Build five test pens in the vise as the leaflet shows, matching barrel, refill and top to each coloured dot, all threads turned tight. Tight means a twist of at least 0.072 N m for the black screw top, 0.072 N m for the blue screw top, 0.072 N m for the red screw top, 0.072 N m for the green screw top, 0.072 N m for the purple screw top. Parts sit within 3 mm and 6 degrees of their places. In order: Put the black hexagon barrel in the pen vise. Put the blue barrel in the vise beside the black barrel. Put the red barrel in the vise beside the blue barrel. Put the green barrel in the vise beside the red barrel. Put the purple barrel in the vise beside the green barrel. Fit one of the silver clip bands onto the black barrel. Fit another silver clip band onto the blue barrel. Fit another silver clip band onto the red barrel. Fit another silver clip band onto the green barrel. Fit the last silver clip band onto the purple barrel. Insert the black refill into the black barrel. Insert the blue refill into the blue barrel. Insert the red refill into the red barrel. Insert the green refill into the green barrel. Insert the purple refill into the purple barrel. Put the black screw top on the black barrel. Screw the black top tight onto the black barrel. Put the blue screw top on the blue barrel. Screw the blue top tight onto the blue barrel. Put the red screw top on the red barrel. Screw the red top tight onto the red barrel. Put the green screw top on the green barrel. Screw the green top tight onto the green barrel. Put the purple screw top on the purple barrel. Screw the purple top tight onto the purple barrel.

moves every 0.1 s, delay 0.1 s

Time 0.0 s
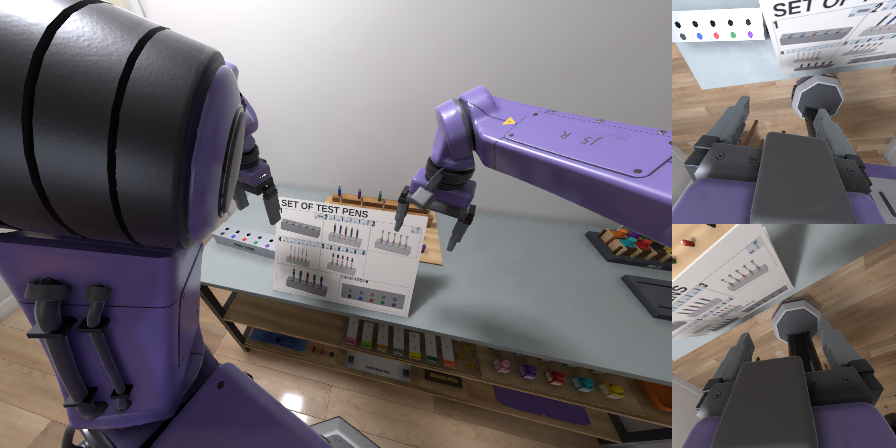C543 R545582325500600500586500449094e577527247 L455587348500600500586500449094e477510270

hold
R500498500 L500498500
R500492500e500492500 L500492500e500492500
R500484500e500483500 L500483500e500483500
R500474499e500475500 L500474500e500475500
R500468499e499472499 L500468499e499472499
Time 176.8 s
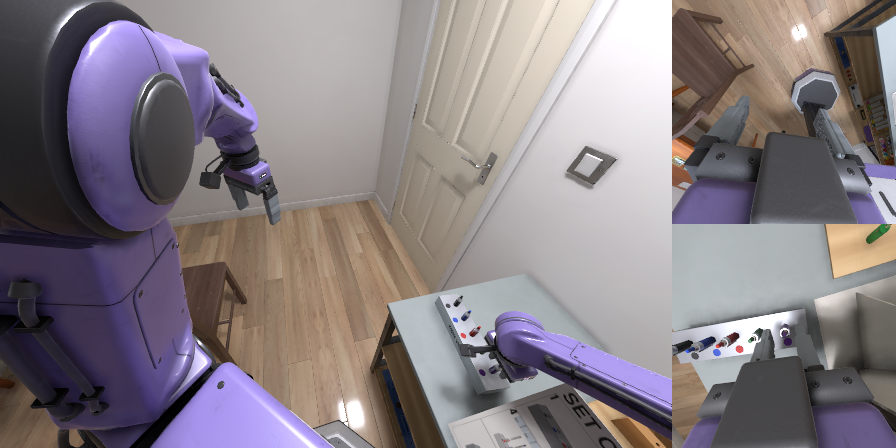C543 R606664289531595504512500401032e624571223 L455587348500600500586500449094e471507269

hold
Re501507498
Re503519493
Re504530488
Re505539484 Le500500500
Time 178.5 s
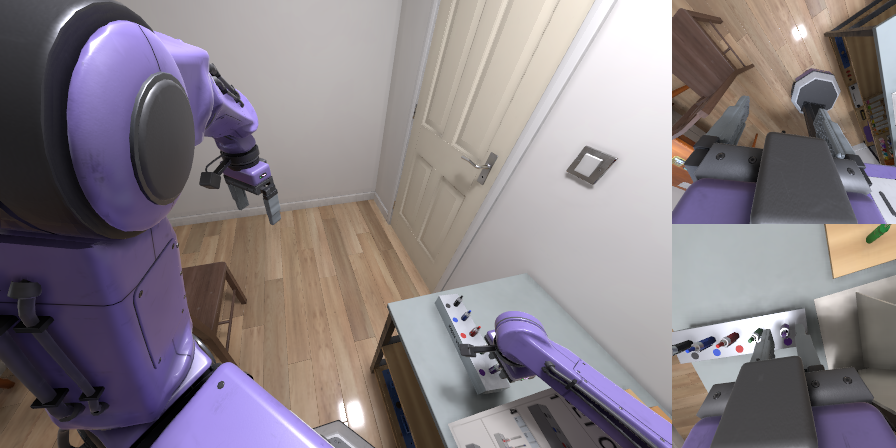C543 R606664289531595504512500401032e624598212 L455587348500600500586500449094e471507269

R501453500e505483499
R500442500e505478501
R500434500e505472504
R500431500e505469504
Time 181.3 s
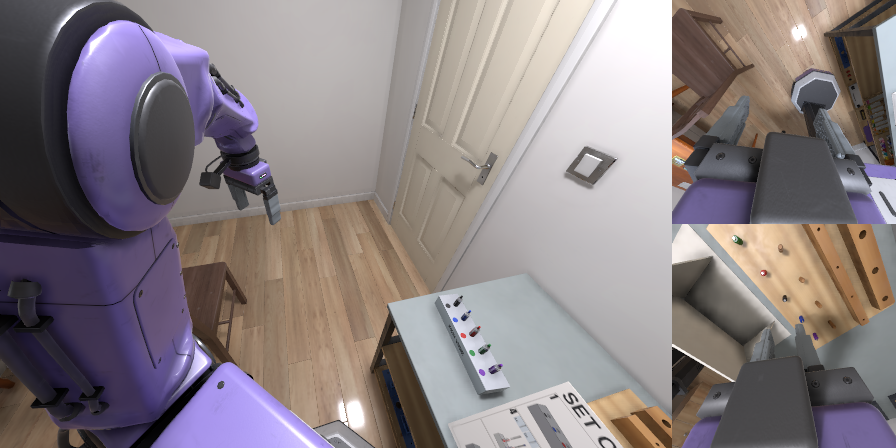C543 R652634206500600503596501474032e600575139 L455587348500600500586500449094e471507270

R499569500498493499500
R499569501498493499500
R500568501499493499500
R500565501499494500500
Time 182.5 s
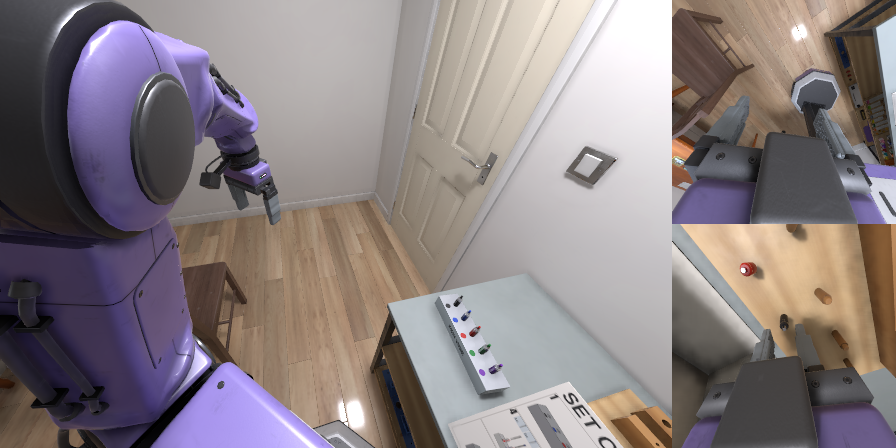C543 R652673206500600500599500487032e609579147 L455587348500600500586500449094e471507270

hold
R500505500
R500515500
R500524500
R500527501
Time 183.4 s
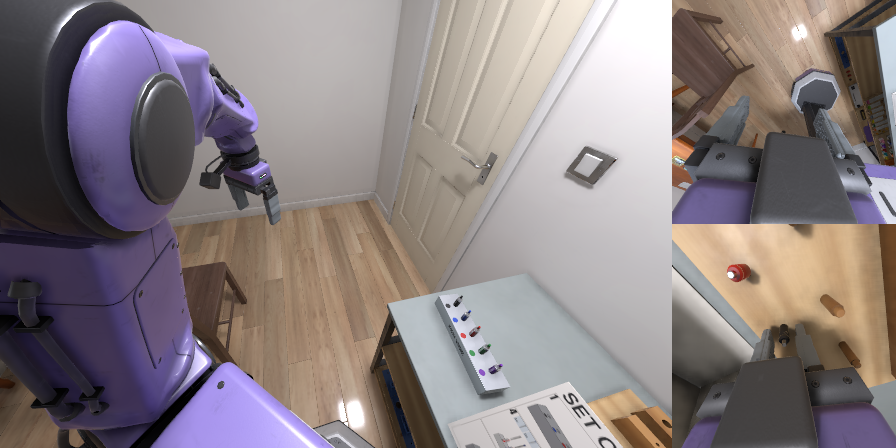C543 R652683206500600499599500487032e612579151 L455587348500600500586500449094e471507269

hold
hold
R500500500500500500468
hold
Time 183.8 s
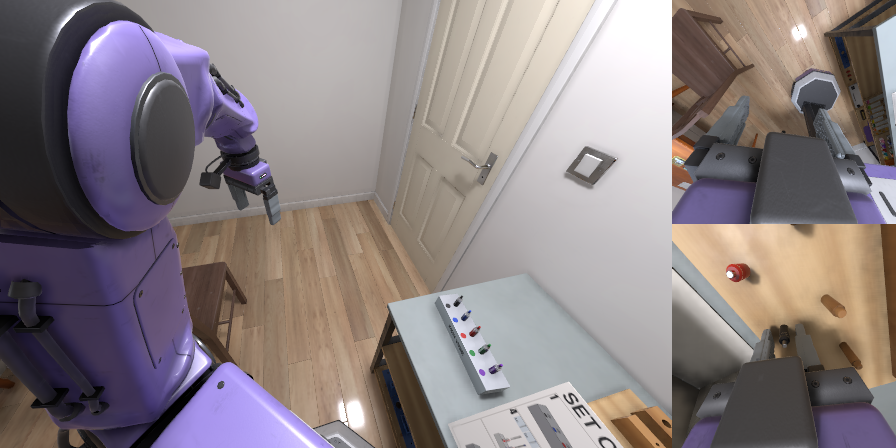C543 R652683206500600500599500487032e612579151 L455587348500600500586500449094e471507270

hold
hold
R500497500500499500500
R500487500500495500500
R500473500501488500500
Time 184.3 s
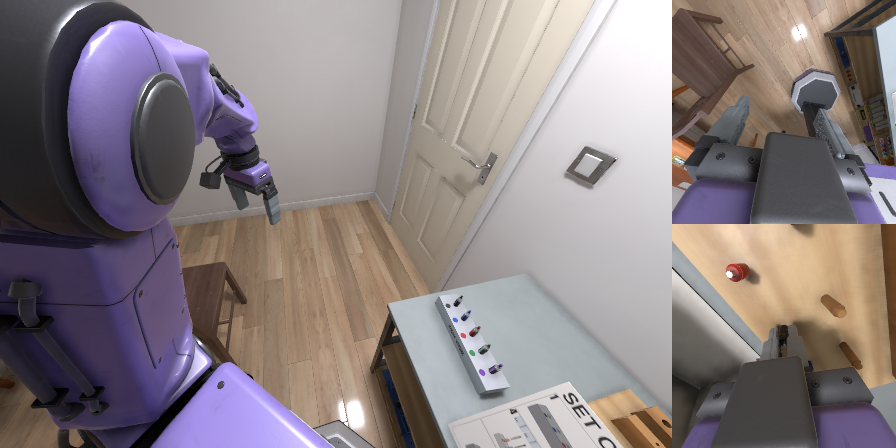C543 R652683206500600499599500487014e612579150 L455587348500600500586500449094e471507269

R500461500500472500500
R499454500500455500500
R499451500500442501500
R500450501500436501500
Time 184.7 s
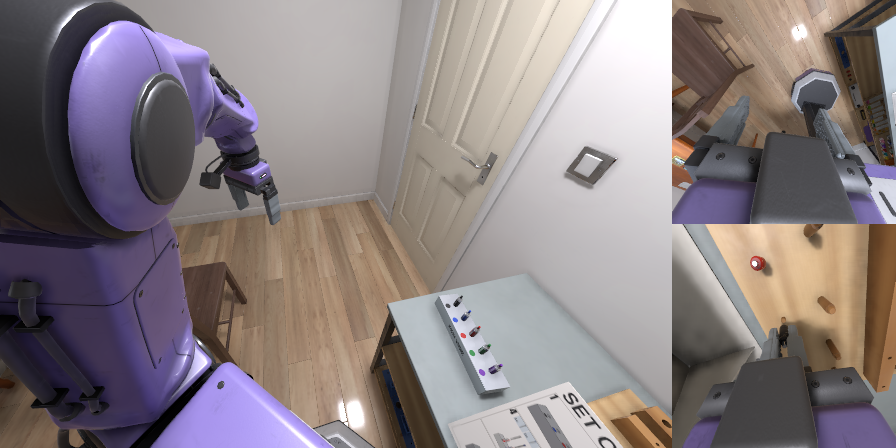C543 R652670206501600500598499521014e606579144 L455587348500600500586500449094e471507270

R499451504499435501500
R496454511499435500500
R489463527500441500500
R483473544500448500500
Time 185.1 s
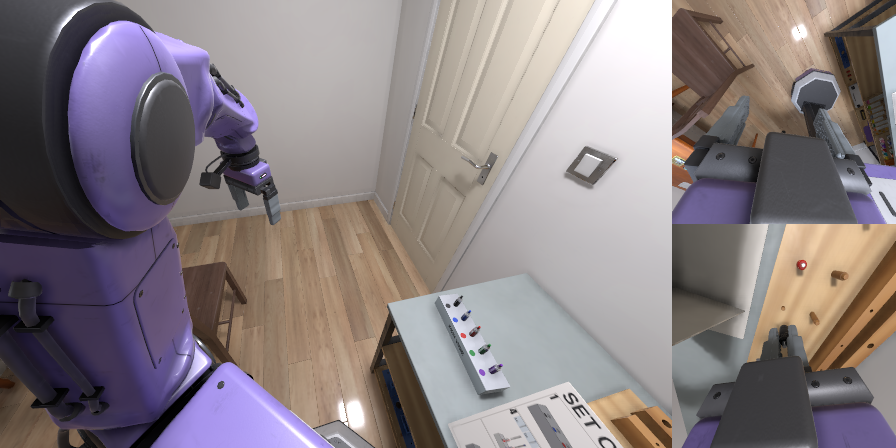C543 R651654208500600500558500582014e604579142 L455587348500600500586500449094e471507270

R477485558500459500500
R475494564500468500500
R474499566500474500500
R474500566500476500500
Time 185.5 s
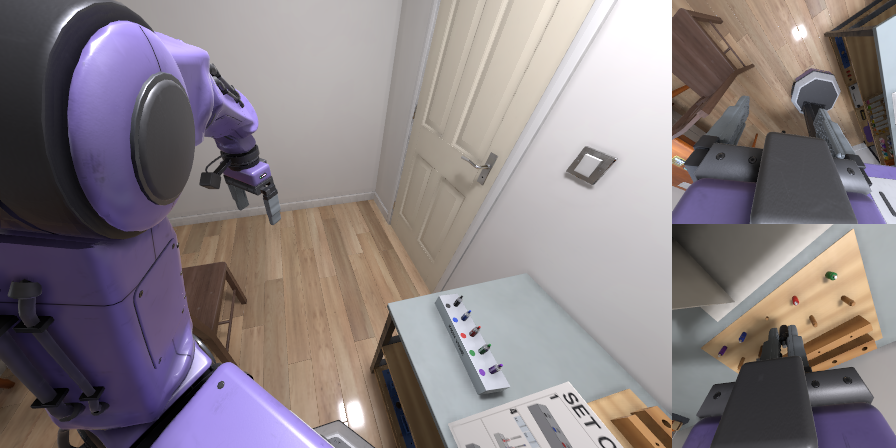C543 R644649226500600500514500599014e614579152 L455587348500600500586500449094e471507269

R474500566500476500500
R474500566501476500500
R474500566501476500500
R474500566501477500500
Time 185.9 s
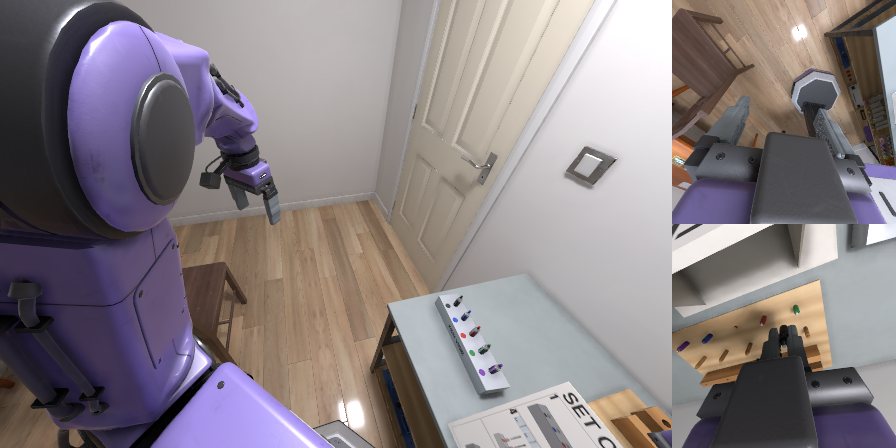C543 R635649249500600499485501599014e624578170 L455587348500600500586500449094e471507269

R474500566501477500500
R474501566501477500500
R474501566501476500500e509499566
R474500566500476500500e504501566
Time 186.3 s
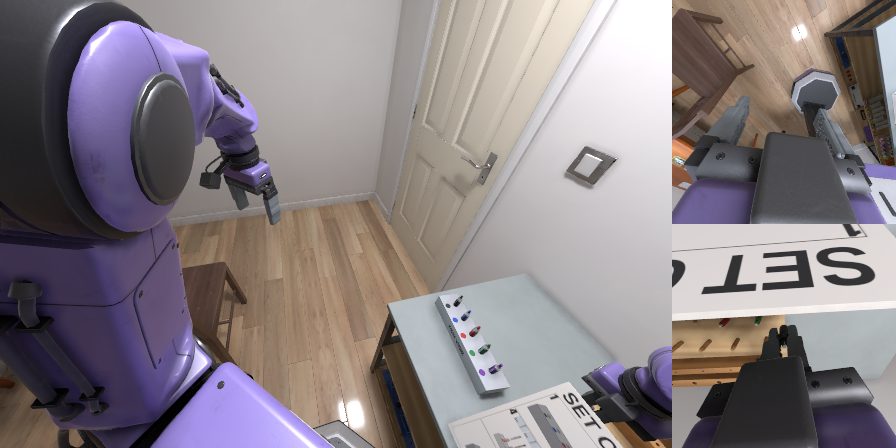C543 R627649271500600500459501591014e629576192 L455587348500600500586500449094e471507269

R474500566500476500500e498503566
R474500566501477500500e492504566 Le500501500
R474500566501477500500e487505564
R474500566501477500500
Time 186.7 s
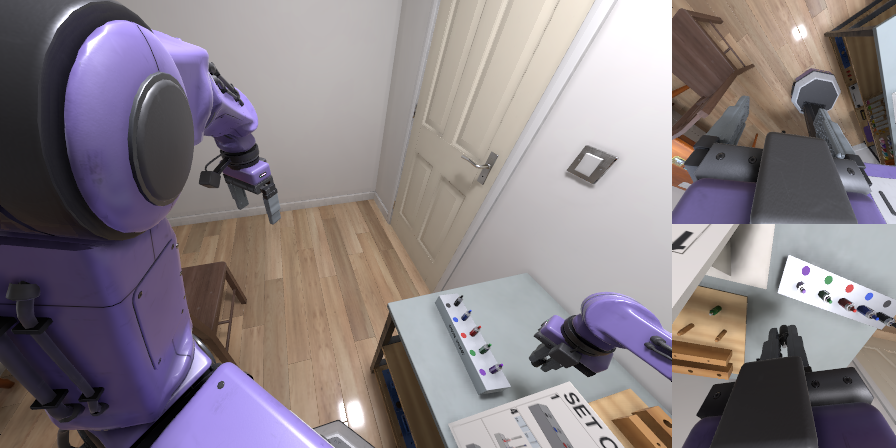C543 R618649293500600499436501577014e627577214 L455586348500600500586500449094e471507269

R475500566501476500500
R475501566501476500500
R475501566501476500500
R475501566501476500500e458513558
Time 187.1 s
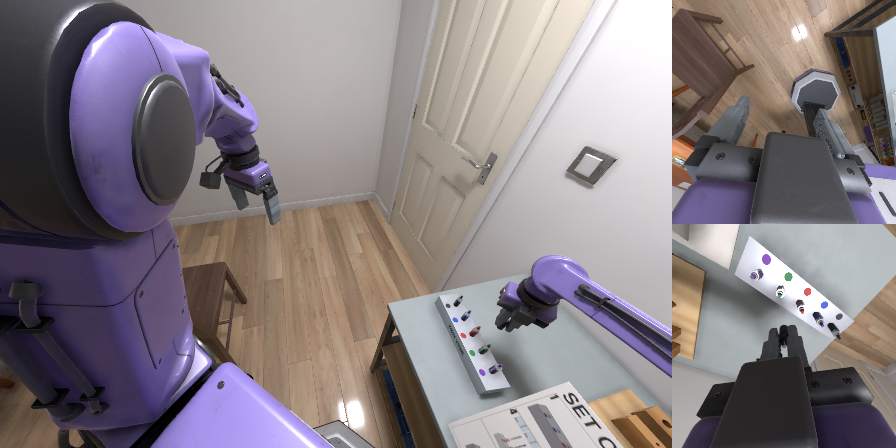C543 R609650315500600499417501556014e618579236 L455587348500600500586500449094e471507269

R477505561502471500500
R480511552502465500500
R488516534502463500500
R494517517501467500500
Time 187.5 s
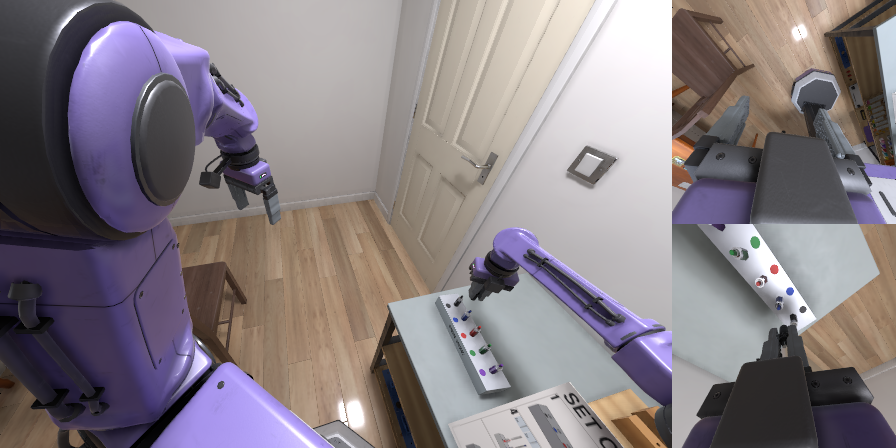C543 R602651334500600499403500524014e603584253 L455587348500600500586500449094e471507269

R500513505501478499500
R502507500
hold
hold
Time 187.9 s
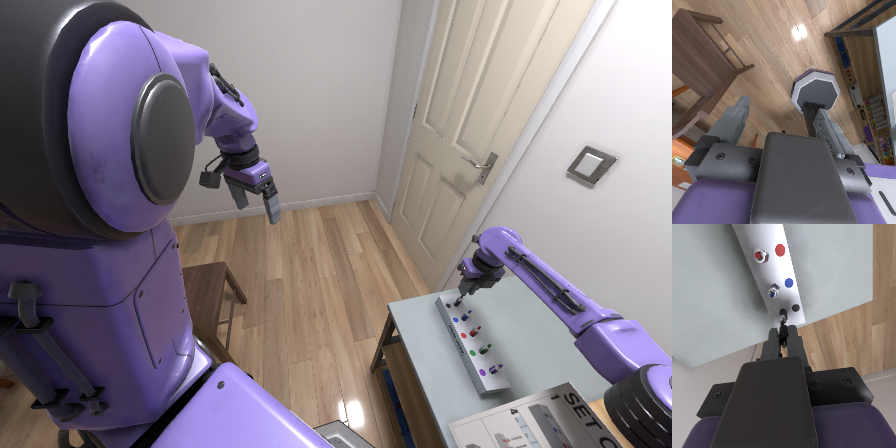C543 R600655337500600500400500500014e601586254 L455586348500600500586500449094e471507269

hold
R501507500
R501513500
R501518500
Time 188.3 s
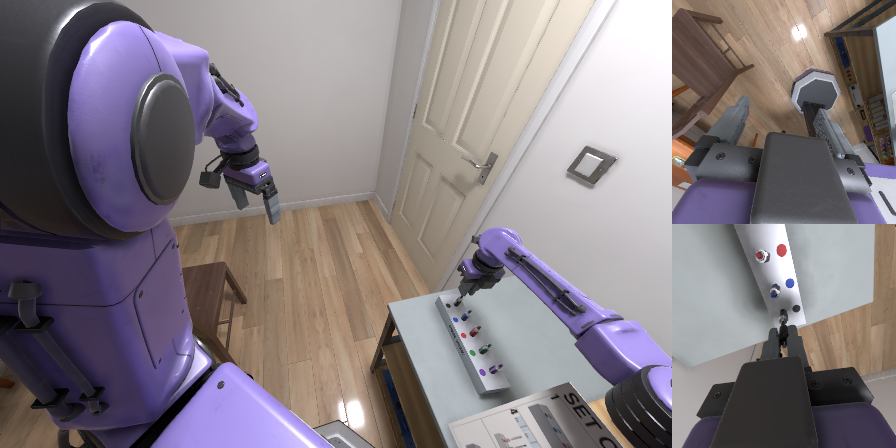C543 R601656337500600500400500500014e601587254 L455587348500600500586500449094e471507269

R500516500
R500511500
hold
hold
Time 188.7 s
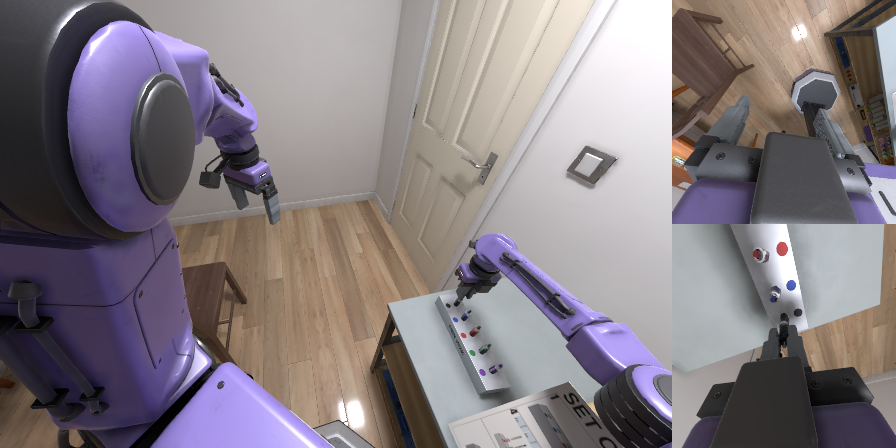C543 R601661337500600500400500500014e599589255 L455587348500600500586500449094e471507269

hold
hold
R501502500500522501500e500503499
R500502500500543500500
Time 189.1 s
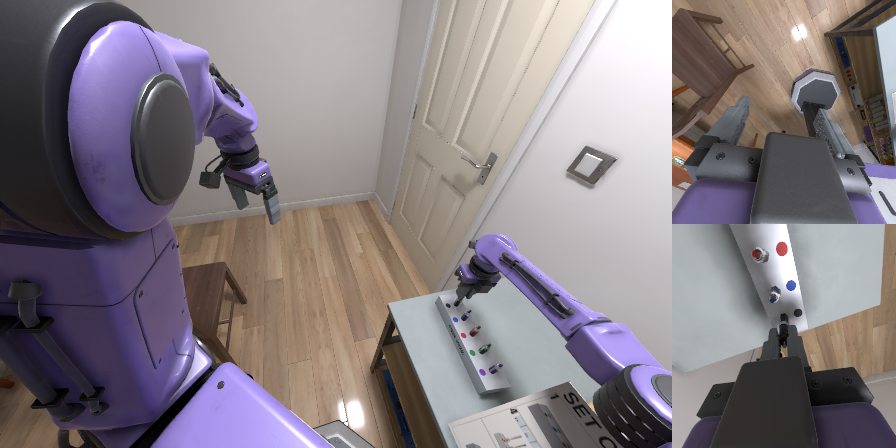C543 R601661337500600500400500503014e599589255 L455587348500600500586500449094e471507270

R500502500500561500500
R500502500500566500500
R500502500500568500500e499497502
R500502500500568501500
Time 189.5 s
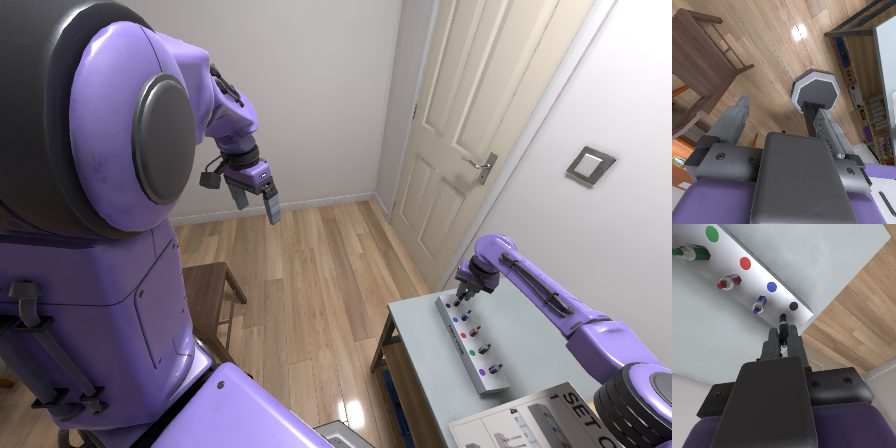C543 R601661337500600500427500568014e599587255 L455587348500600500586500449094e471507270

R500502500500568500500
R500502500500568501500
R500502500500568500500e499496501
R500502500500568500500
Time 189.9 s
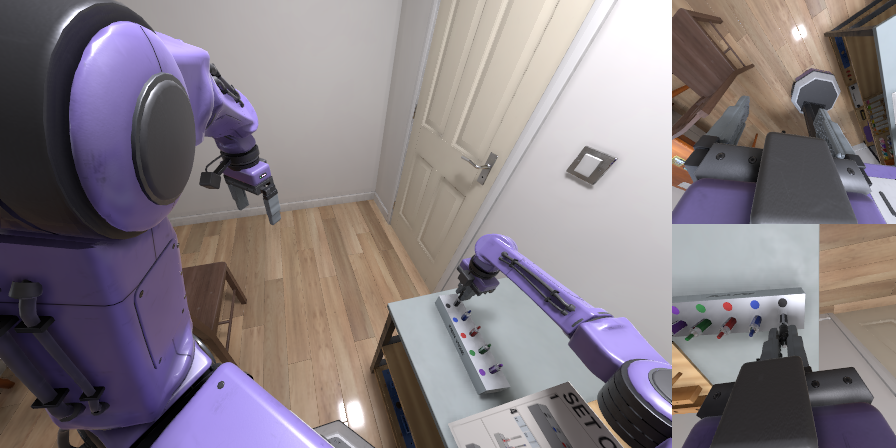C543 R601661337500600500496500600014e599586256 L455587348500600500586500449094e471507270

R500502500500568500500
R500502499500568500500e500497501
R500502499500569501500
R500502500500568500500
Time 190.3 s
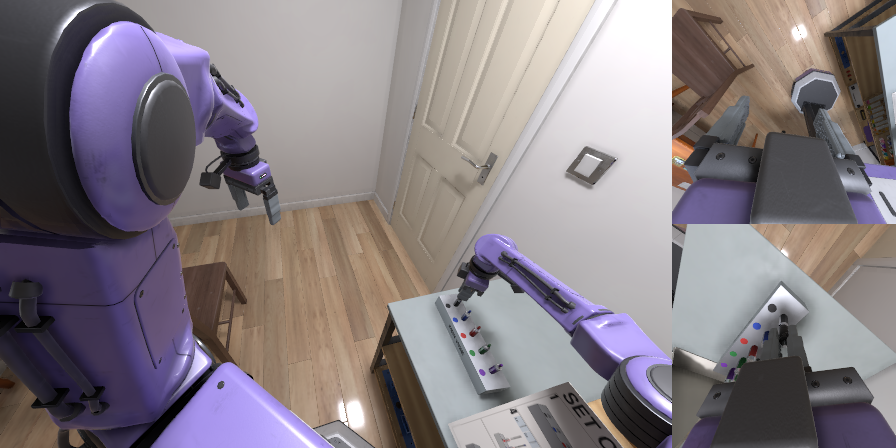C543 R601661337501600500567499574014e599584256 L455587348500600500586500449094e471507270

R500502500500568501500
R500502500500568500500
R500502500500568501500e498495502
R500502500500568501500
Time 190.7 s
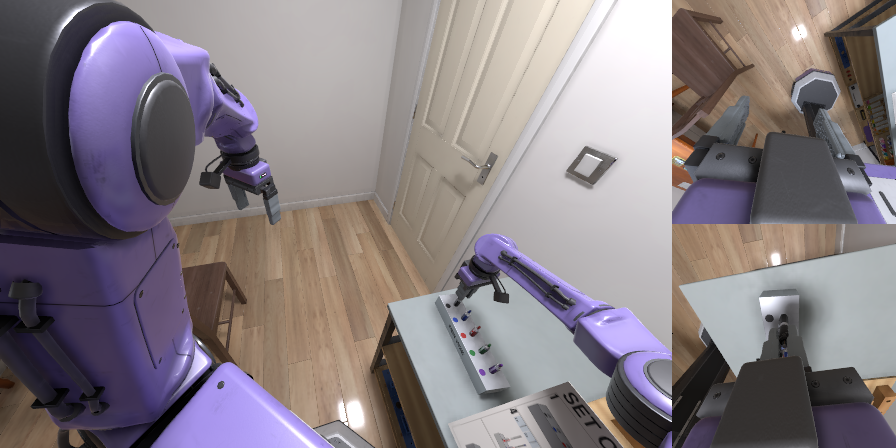C543 R601661337501600500600499505014e598581257 L455587348500600500586500449094e471507270

R500502500500568501500
R500502499500568500500e498494502
R500502500500568500500
R500502500500568500500
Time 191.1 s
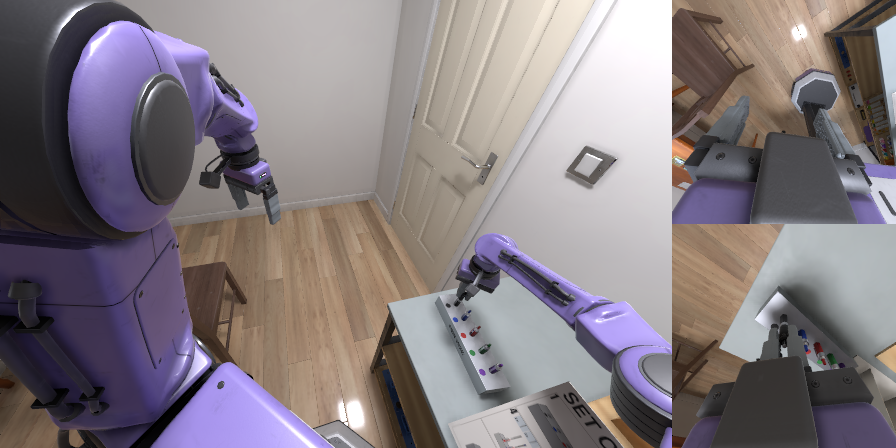C543 R601661337500600500575500433014e597579258 L455587348500600500586500449094e471507270

R500502500500568500500e497496501
R500502500500569500500
R500502500500569500500
R500501500500565500500
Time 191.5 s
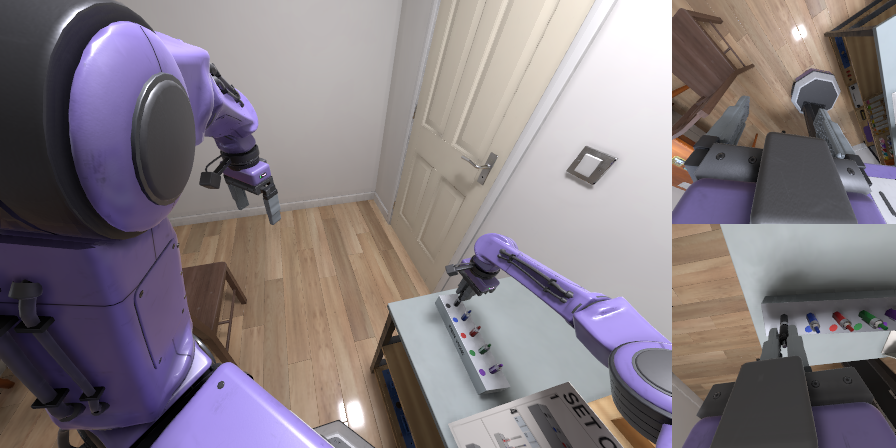C543 R601661337501600500506500400014e596578259 L455587348500600500586500449094e471507270

R500501500500546500500
R500501500500525500500
hold
hold
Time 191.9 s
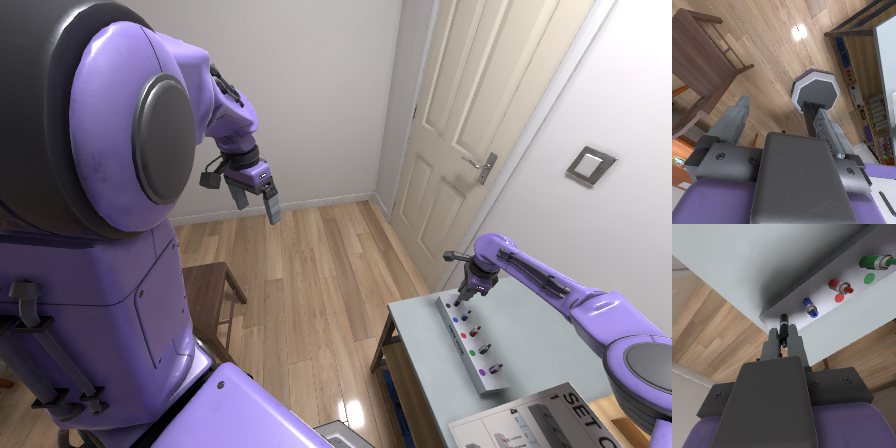C543 R601661337500600500466500406014e595576259 L455587348500600500586500449094e471507269

hold
R500501500500500500510
hold
hold
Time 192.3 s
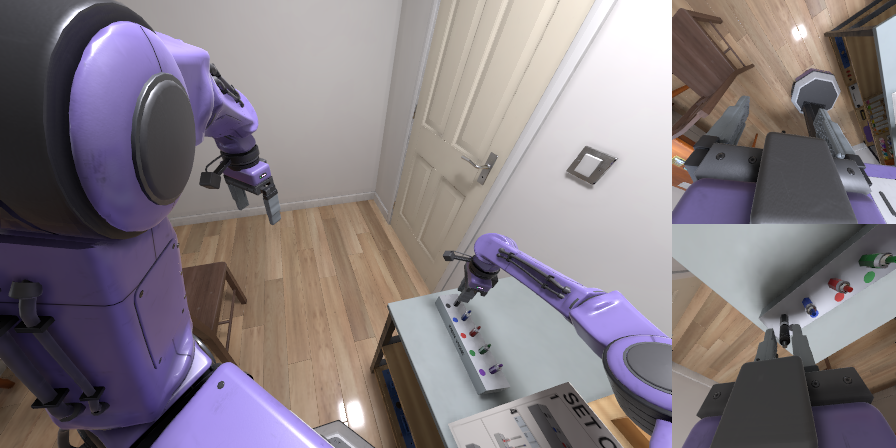C543 R601662337500600499465500406024e595576259 L455587348500600500586500449094e471507269

hold
R499500499500496500500
R499500499500478501500
R500500500500457501500e506506496 Le500500500
R500500500500441501500
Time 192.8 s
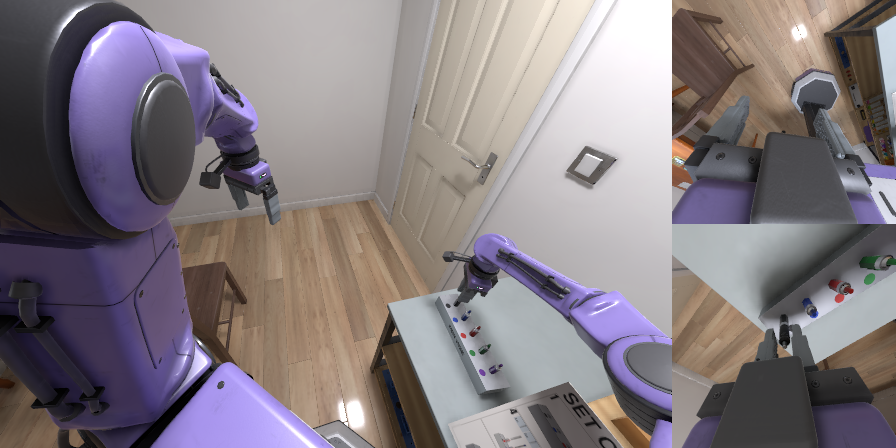C543 R601662337500600500477500403024e595577259 L455587348500600500586500449094e471507269

R501500500500435500500
R500500500500433500500
R500500500500433500500e504508496
R500500500500432500500
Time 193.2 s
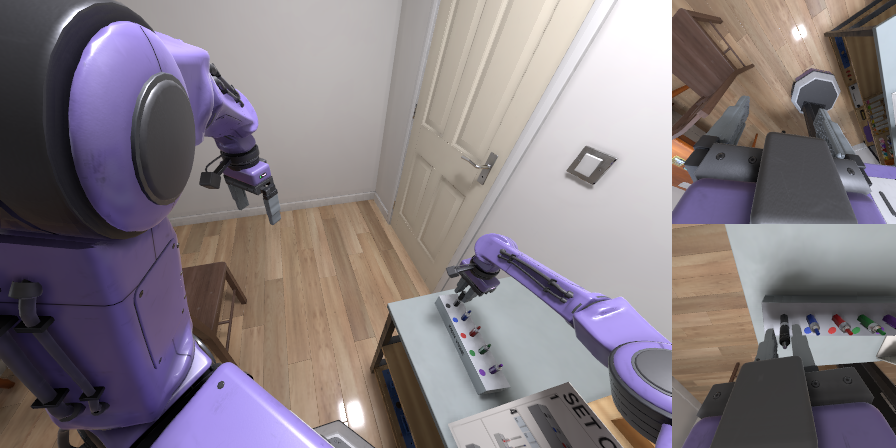C543 R601662337500600500549500413024e596579258 L455587348500600500586500449094e471507269

R500500500500433500500
R500500500500433500500
R500500499500433500500e504508497
R500500500500433500500
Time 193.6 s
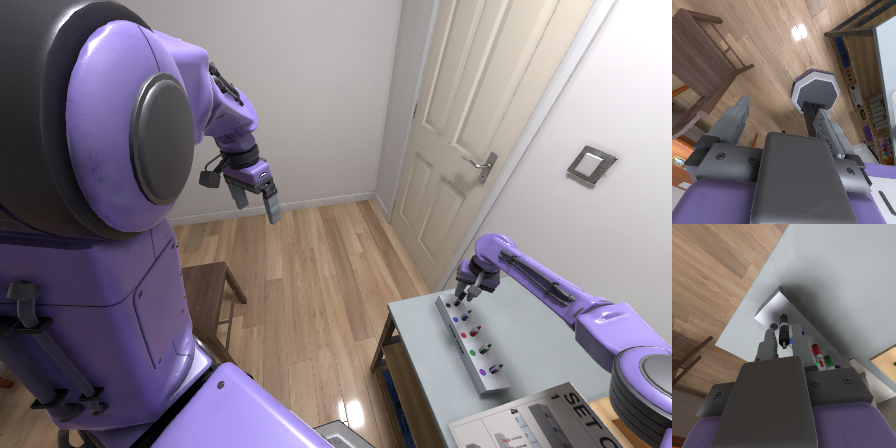C543 R601661337500600500596500472024e598581257 L455586348500600500586500449094e471507269

R500500500500433500500
R500501500500433500500
R500500500500433500500
R500500499500432500500e503508497
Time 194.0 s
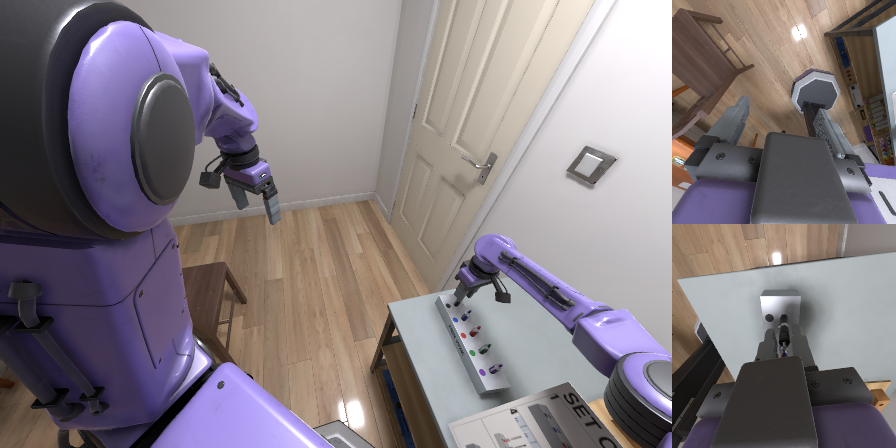C543 R601662337500600500588500548024e598583256 L455587348500600500586500449094e471507269

R500500500500432500500
R500500500500432500500
R501500500500433500500
R500500500500433500500e501506498
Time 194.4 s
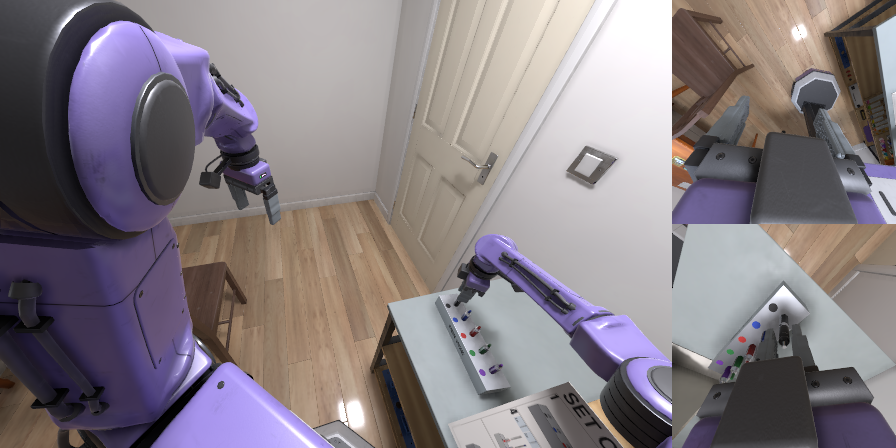C543 R601662337500600500528500596024e599586256 L455587348500600500586500449094e471507269

R500500500500433500500
R500500500500433500500
R500500500500433500500
R500500500500433500500e500507499
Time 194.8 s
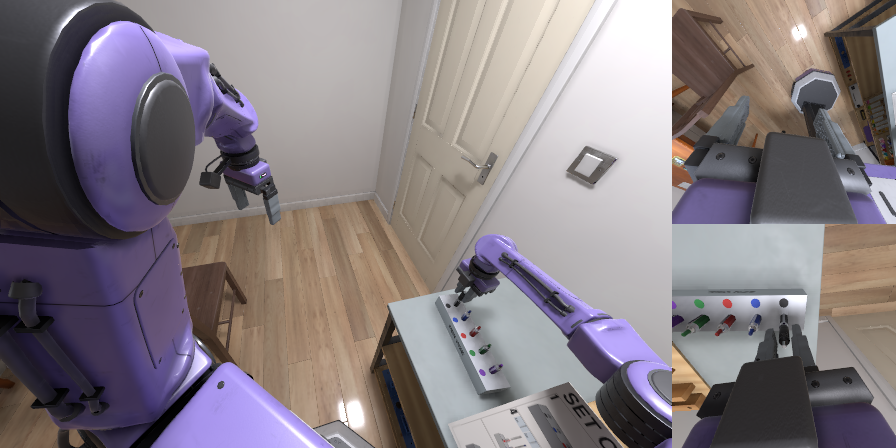C543 R601662337500600500453500588024e599587255 L455587348500600500586500449094e471507269

R500500500500432500500
R500500500500432500500
R500500500500436500500
R500500500500455500500
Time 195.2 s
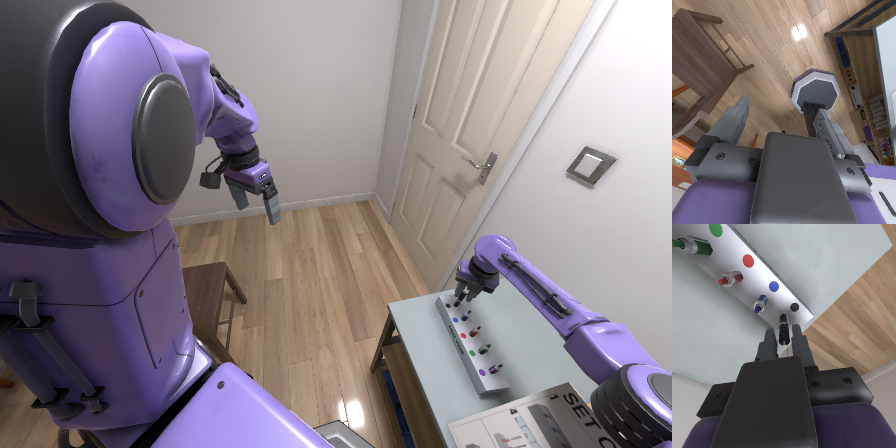C543 R601662337500600500404500530024e599589255 L455587348500600500586500449094e471507269

R500500500500476500500
hold
hold
hold
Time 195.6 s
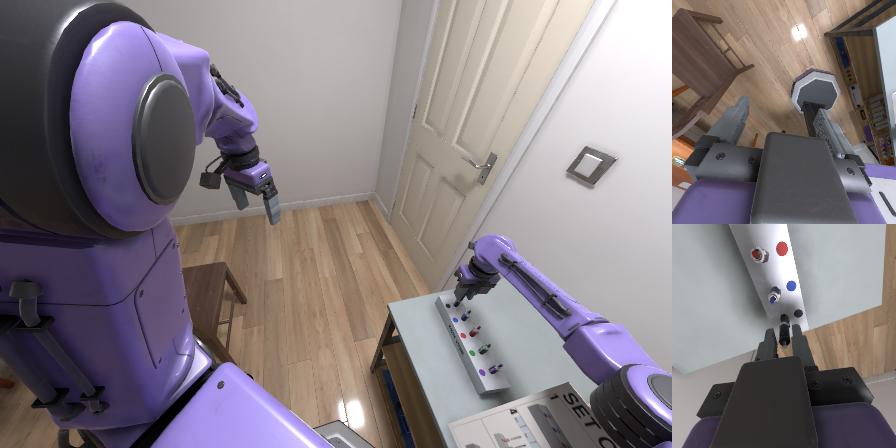C543 R601662337500600500400500499024e599589255 L455587348500600500586500449094e471507269

R500499500500500500494
hold
R500499500500500500494
hold
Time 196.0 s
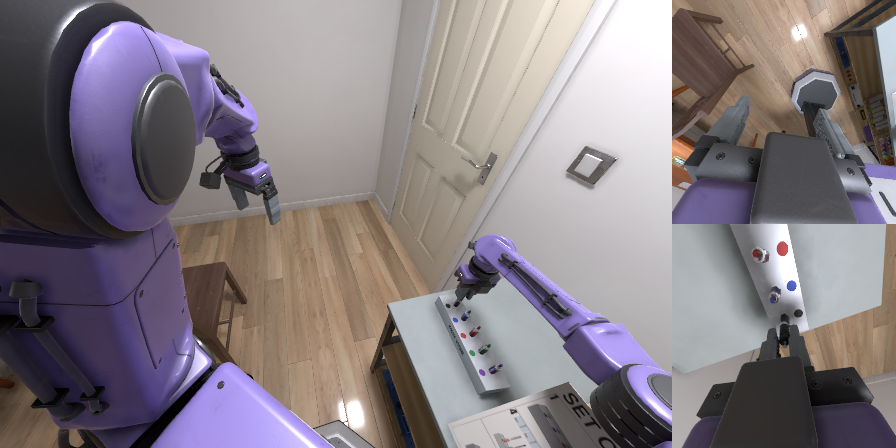C543 R601662337500600500400500499014e599589255 L455587348500600500586500449094e471507269

R500500500500500500495
hold
R500500500500504500500e500504498
R500500499500522500500
